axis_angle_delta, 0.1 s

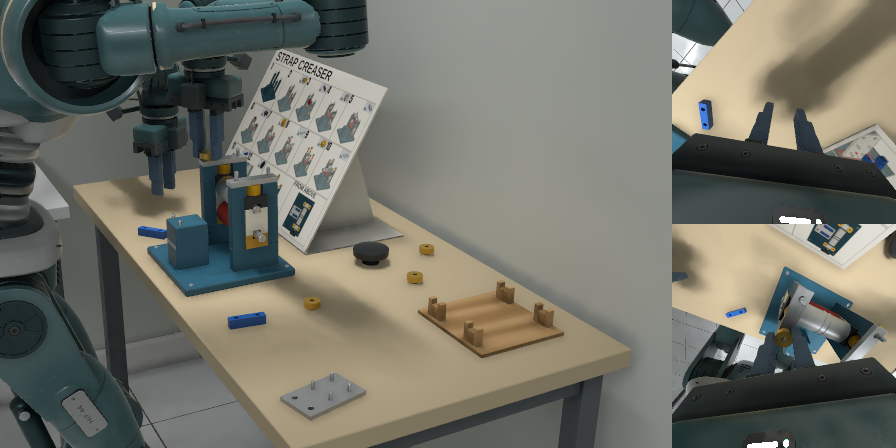R 280 -20 173, 0 -1 -100, 61 -80 0, 22. L 275 206 49, -1 0 -100, 77 64 -1, 30. Base. Camera -207 -1340 576, 45 82 -35, 88 -48 1

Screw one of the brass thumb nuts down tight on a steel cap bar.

right position: 0.0 0.0 0.0; rotation: 0.00 -0.01 1.00 2.0; gripper: 1.3
left position: 0.0 0.0 0.0
base: 0.0 0.0 0.0
